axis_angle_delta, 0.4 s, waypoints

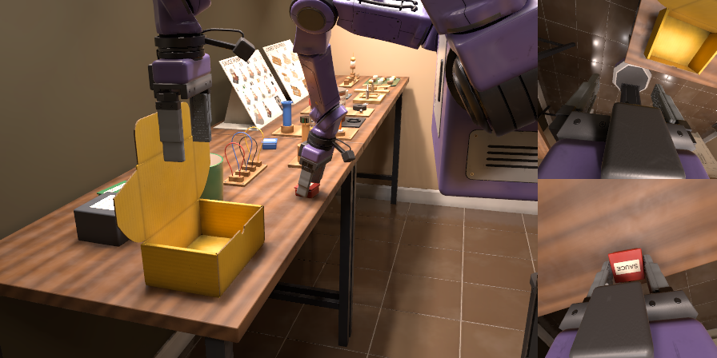R 413 -463 22, 25 -8 -96, -28 -96 0, 57. L 479 139 304, 0 0 -100, 0 -100 0, 94. Base. Camera 174 839 508, 24 -91 -33, -97 -25 -3

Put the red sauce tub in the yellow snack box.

right position: 0.0 0.0 0.0; rotation: 0.86 0.04 0.51 0.2; gripper: 5.1
left position: 0.0 0.0 0.0
